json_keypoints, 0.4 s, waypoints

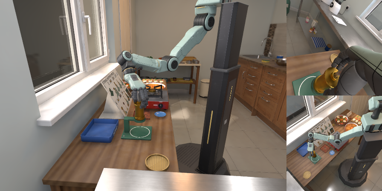R 86 650 195, -1 1 -100, -97 25 1, 68, tips 20 13 149, 30 99 150, 9 99 150, -14 48 80. Base. Camera -546 1249 561, 66 -66 -35, -71 -71 -1
{"arm": {"points": [86.8, 648.9, 315.4, 128.1, 638.9, 195.0, 43.3, 660.8, 195.9], "thumb": [19.5, 12.6, 148.5], "index": [30.4, 99.3, 150.0], "middle": [8.6, 99.3, 150.1], "ring": [-13.7, 48.3, 79.6]}, "base": [0.0, 0.0, 0.000]}

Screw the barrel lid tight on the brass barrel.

{"arm": {"points": [87.1, 649.2, 316.1, 120.9, 654.6, 195.7, 50.4, 643.4, 196.6], "thumb": [19.6, 22.2, 148.6], "index": [30.4, 90.0, 150.0], "middle": [8.6, 91.5, 150.1], "ring": [-13.7, 48.3, 79.7]}, "base": [0.1, 0.0, 0.000]}
